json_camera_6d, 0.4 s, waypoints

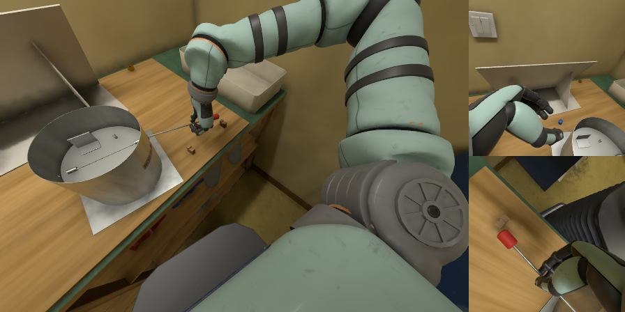R -118 -97 457, -63 5 77, 33 92 21, 1, tips 13 33 104, 18 47 104, 3 47 105. L -402 -35 144, 50 -4 87, 77 48 -42, 27, tips 12 -20 105, 17 -59 105, 3 -59 105. Base. Head -32 49. Camera 433, 11 -51 -85
{"right": {"position": [-0.118, -0.097, 0.457], "rotation": [0.699, -0.390, 0.600, 0.331, 0.919, 0.213], "gripper": 0.001, "thumb": [0.013, 0.033, 0.104], "index": [0.018, 0.047, 0.104], "middle": [0.003, 0.047, 0.105]}, "left": {"position": [-0.402, -0.035, 0.144], "rotation": [0.395, -0.878, -0.270, 0.773, 0.477, -0.419], "gripper": 0.027, "thumb": [0.012, -0.020, 0.105], "index": [0.017, -0.059, 0.105], "middle": [0.003, -0.059, 0.105]}, "base": [0.000, 0.000, 0.000], "head": [-0.566, 0.855]}

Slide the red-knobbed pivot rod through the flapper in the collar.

{"right": {"position": [-0.109, -0.109, 0.430], "rotation": [0.782, -0.484, 0.393, 0.408, 0.874, 0.265], "gripper": 0.000, "thumb": [0.013, 0.034, 0.103], "index": [0.017, 0.047, 0.104], "middle": [0.003, 0.046, 0.104]}, "left": {"position": [-0.402, -0.035, 0.144], "rotation": [0.395, -0.878, -0.270, 0.773, 0.477, -0.419], "gripper": 0.026, "thumb": [0.012, -0.020, 0.105], "index": [0.017, -0.060, 0.105], "middle": [0.003, -0.059, 0.105]}, "base": [0.000, 0.000, 0.000], "head": [-0.565, 0.855]}
